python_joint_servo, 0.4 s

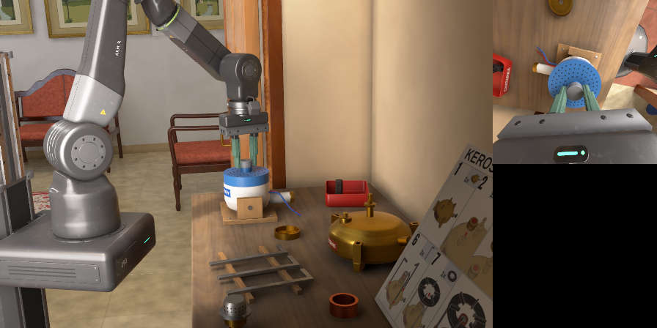R joints -47 26 105 0 49 103, 368 241 983, 0 0 -100, -82 -57 0, 30. Torso joints 489. Base. Camera 665 -1117 1325, -21 95 -24, 98 20 -4
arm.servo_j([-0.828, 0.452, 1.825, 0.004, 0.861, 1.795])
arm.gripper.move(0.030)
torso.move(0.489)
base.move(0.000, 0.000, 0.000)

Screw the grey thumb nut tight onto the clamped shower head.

arm.servo_j([-0.831, 0.454, 1.824, -0.002, 0.863, 2.705])
arm.gripper.move(0.001)
